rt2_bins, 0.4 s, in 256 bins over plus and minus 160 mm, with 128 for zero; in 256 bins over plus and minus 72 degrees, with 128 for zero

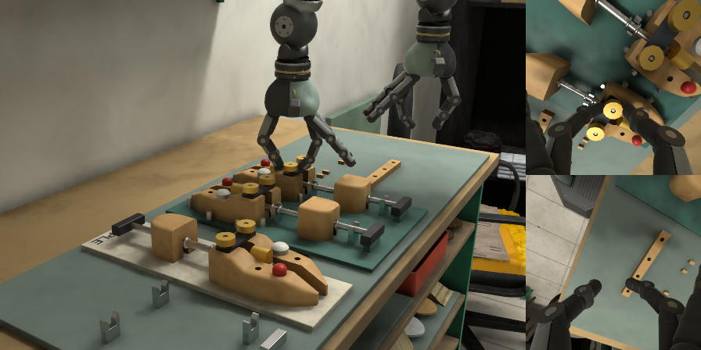R 379 -282 1037, 0 0 -100, 85 52 0, 31, tips 0 -25 145, 23 102 130, 0 23 146, -23 103 129. L 540 -63 988, 0 0 -100, 88 47 0, 22, tips 0 21 146, 23 -102 129, 0 -19 148, -23 -99 132. Base. Camera 52 790 1320, 51 -79 -34, -84 -54 1

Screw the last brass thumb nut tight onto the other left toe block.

0 128 128 128 128 128 128 193 128 128 128 128 128 128 128 128 128 128 128 128 129 128 128 128 128 115 248 128 107 117 128 134 133 128 158 110 128 135 135 128 128 128
